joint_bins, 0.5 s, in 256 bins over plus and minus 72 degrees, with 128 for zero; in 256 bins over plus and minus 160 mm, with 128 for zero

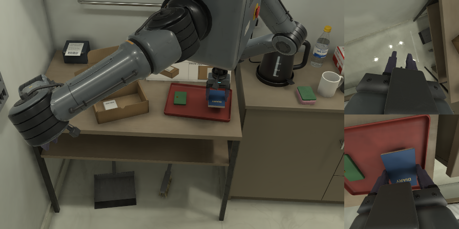R joints -48 4 24 99 -31 -51 85, 61 -381 50, -1 0 -100, -96 -28 1, 74. L joints 66 58 -100 105 -48 -28 118, 456 288 247, 28 -5 -96, -17 -99 0, 28. Torso joints 622. Base. Camera -235 957 1202, 26 -68 -68, -93 -37 2

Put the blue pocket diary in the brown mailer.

135 126 131 148 104 106 142 184 128 128 128 128 128 128 128 77 128 128 128 128
